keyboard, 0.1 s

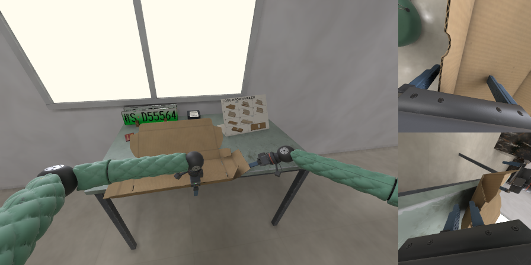R 286 629 596, -79 59 15, -55 -59 -59, 23. L -30 671 510, -3 98 17, -17 -17 97, 110. Base. Camera 1536, 0 55 84, 100 0 0

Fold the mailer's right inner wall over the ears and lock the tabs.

R> a1 r3 w9 i3 q3 j1 z10
